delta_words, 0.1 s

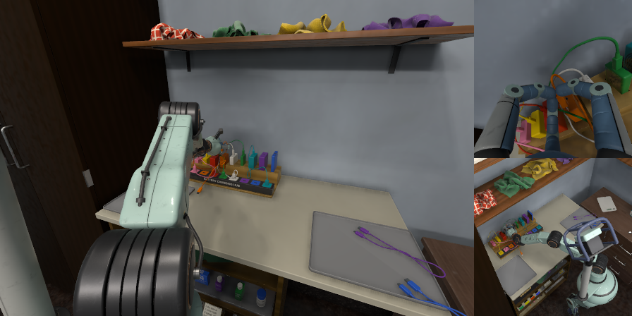R -77 388 1065, 42 28 86, 34 83 -44, 3, tips 0 -4 132, 12 6 132, -9 4 132. Base. Camera 551, 0 40 92, 100 0 0

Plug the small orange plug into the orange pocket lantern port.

R right 8 down 7 away 19 tipaway 3 cw 1 close 3t500504497i493497496m507497495 B500500500
